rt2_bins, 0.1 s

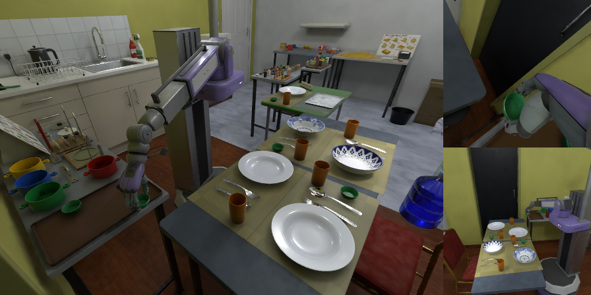R 139 -715 64, 0 0 -100, 28 -96 0, 48, tips 15 14 122, 24 77 123, 6 77 123, -8 29 64, -17 31 56. Base. Camera 647 -1054 609, -41 74 -53, 89 46 -3

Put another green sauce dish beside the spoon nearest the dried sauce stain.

0 143 141 127 128 128 128 163 128 128 128 128 128 128 128 128 128 128 128 128 128 128 128 128 128 128
